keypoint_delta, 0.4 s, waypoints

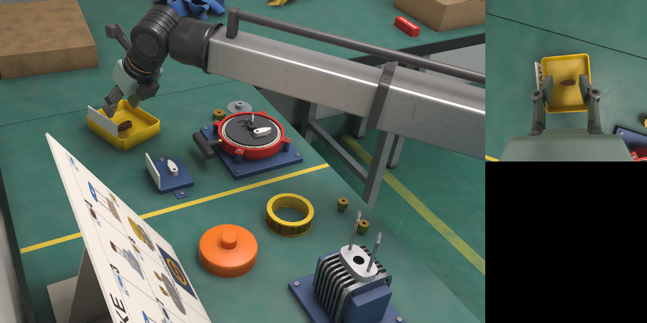R -205 581 905, -38 86 34, 70 3 71, 46. Base. Camera 643, 4 62 79, 100 -6 0

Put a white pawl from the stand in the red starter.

R515474478503503506541527460 B500500500
